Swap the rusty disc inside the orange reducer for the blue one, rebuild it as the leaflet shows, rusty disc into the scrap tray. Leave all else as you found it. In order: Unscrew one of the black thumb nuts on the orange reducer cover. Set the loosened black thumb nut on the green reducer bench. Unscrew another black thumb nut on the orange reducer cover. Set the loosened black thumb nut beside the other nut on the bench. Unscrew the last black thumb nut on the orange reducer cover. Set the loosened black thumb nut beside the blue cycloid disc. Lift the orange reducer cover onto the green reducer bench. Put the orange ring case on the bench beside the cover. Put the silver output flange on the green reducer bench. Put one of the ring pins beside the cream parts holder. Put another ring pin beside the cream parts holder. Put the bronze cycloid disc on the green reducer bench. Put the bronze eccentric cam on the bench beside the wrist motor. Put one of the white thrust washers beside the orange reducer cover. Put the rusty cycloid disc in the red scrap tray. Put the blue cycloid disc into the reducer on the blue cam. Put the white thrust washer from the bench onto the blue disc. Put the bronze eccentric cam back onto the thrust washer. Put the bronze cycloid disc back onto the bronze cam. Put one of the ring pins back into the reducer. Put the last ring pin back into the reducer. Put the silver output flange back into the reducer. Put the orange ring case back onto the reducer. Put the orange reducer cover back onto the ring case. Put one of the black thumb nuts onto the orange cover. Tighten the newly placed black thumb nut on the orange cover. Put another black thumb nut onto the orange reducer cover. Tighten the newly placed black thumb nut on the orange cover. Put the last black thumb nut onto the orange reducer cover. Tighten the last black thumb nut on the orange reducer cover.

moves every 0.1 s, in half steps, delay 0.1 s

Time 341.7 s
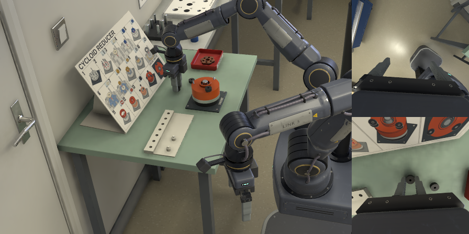C537 R473792678500600500544500590023e545704668 L514748482500600500482500598110e590681501

R500476500
R500452500
R502430499e517484500
R502416499
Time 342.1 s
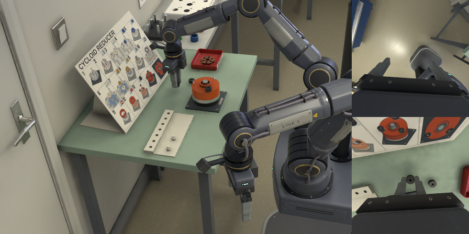C537 R472783678500600500544500590023e547702668 L514748482500600500482500598110e590681501

R504410500500494500500
R507412495498486501500
R512438491500476500500
R513464489500466500500
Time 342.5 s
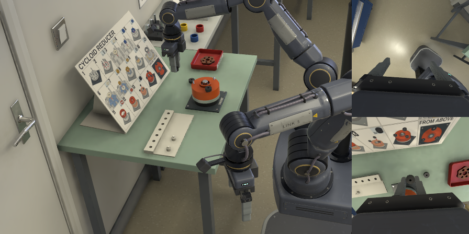C537 R474765677500600500532500595023e551697666 L514748482500600500482500598110e590681501

R514486486499462498500
R517496487499462498500
R516498485500462500500
R517498487501462502500
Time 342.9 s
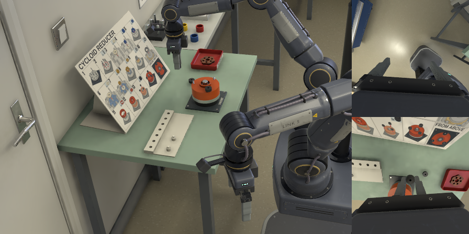C537 R476765674500600500507500600023e554695667 L514748482500600500482500598110e590681501

R516500485500462500500
R514500486500462500500
R514500486500462500500
R517498487500462500500
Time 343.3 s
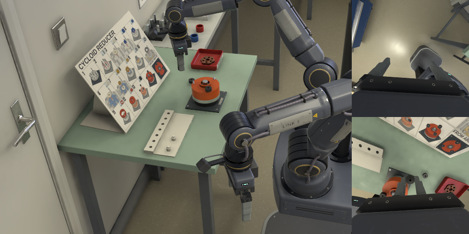C537 R480765671500600500475500597023e557694667 L514748482500600500482500598110e590681501

R517498487500462500500
R515498488500462500500
R514498486500462500500
R514498486498464501500
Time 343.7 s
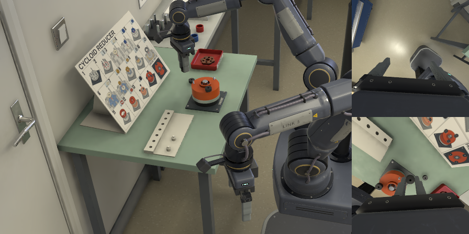C537 R483765668500600500448500586023e559692668 L514748482500600500482500598110e590681501

R516498485498462501500
R517498487500462500500
R517500487500462500500
R515500488500462500500
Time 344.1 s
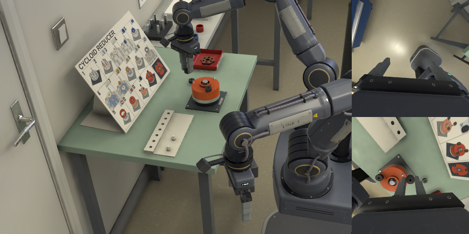C537 R485765665500600500429500570023e562691669 L514748482500600500482500598110e590681501

R514498486500462500500
R516498485500462500500
R517502487500464500500
R514510491500468500500
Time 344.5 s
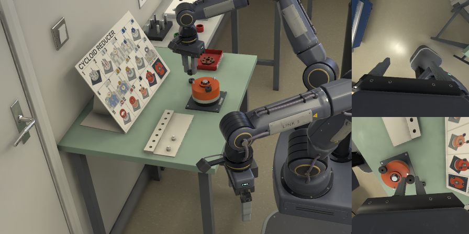C537 R488765662500600500411500545023e564690669 L514748482500600500482500598110e590681501

R508520493500480500500
R505528496
R504518499500498500500
R502506499
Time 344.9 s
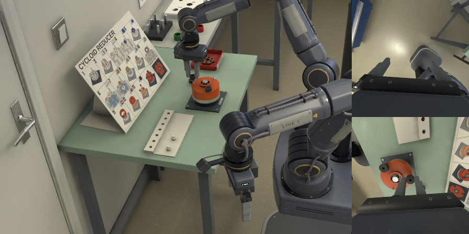C537 R489770661500600500408500539023e564691670 L514748482500600500482500598110e590681501

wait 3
R503498501
hold
hold
R502500499
R502502499
R504504500
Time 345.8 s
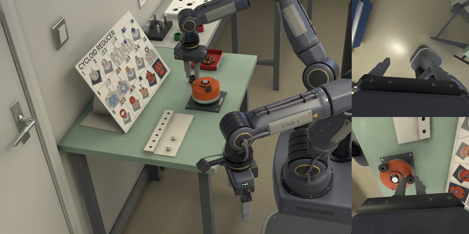C537 R489770661500600500408500539023e564691670 L514748482500600500482500598110e590681501

R503504501
hold
R502502499
R502502499
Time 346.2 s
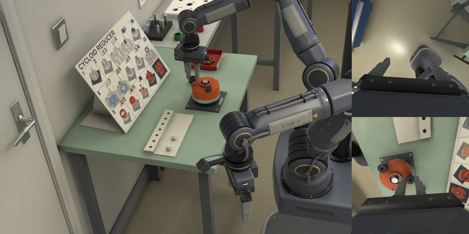C537 R489771662500600500408500539023e564691670 L514748482500600500482500598110e590681501

R502504499501500502500
R502504499
R503504501
R503504501
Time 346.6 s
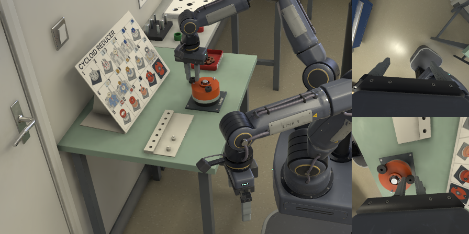C537 R489772661500600500408500539023e564691671 L514748482500600500482500598110e590681501

hold
R503500501
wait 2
R503500501500544500500
R503500501500588500500
